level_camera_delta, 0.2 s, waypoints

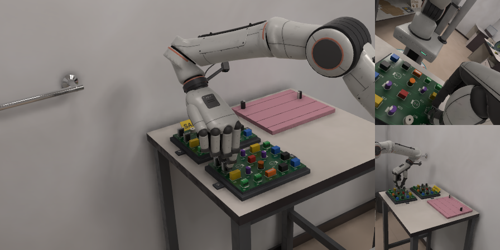R 50 599 1000, 3 100 -3, 46 -4 -89, 0, tips 22 52 176, 23 81 178, 10 64 89, -14 61 79, -31 60 72. Base. Camera 654, -4 44 90, 100 8 0

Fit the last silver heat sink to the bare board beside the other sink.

R500502500t502516495i502484494m500499500r500500500l501500500 B500500500
